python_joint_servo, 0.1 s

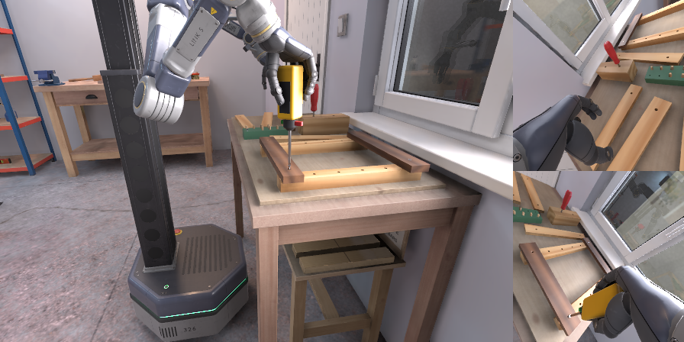R joints 100 34 -44 109 66 -105 -48, 324 -435 985, 7 -3 -100, 91 42 5, 35, tips 1 16 122, 21 63 124, 4 69 124, -12 72 122, -27 65 109. L joints 75 99 -117 108 98 -25 -11, 440 277 938, 0 0 -100, -82 57 0, 60, tips 15 -9 125, 23 -84 126, 6 -84 125, -10 -40 66, -22 -39 59. Torso joints 613. Base. Camera 167 -1022 1065, 13 91 -39, 99 -15 -2
right.servo_j([1.742, 0.599, -0.775, 1.901, 1.160, -1.827, -0.839])
right.gripper.move(0.035)
right.move_thumb(0.001, 0.016, 0.122)
right.move_index(0.021, 0.063, 0.124)
right.move_middle(0.004, 0.069, 0.124)
right.move_ring(-0.012, 0.072, 0.122)
right.move_little(-0.027, 0.065, 0.109)
left.servo_j([1.313, 1.731, -2.048, 1.877, 1.718, -0.432, -0.192])
left.gripper.move(0.060)
left.move_thumb(0.015, -0.009, 0.125)
left.move_index(0.023, -0.084, 0.126)
left.move_middle(0.006, -0.084, 0.125)
left.move_ring(-0.010, -0.040, 0.066)
left.move_little(-0.022, -0.039, 0.059)
torso.move(0.613)
base.move(0.000, 0.000, 0.000)

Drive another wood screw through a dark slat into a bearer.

right.servo_j([1.748, 0.576, -0.786, 1.877, 1.142, -1.818, -0.858])
right.gripper.move(0.020)
right.move_thumb(0.015, 0.036, 0.120)
right.move_index(0.021, 0.056, 0.123)
right.move_middle(0.004, 0.064, 0.123)
right.move_ring(-0.012, 0.069, 0.121)
left.servo_j([1.308, 1.737, -2.046, 1.877, 1.717, -0.433, -0.183])
left.gripper.move(0.061)
left.move_index(0.023, -0.085, 0.126)
left.move_middle(0.006, -0.085, 0.125)
torso.move(0.612)
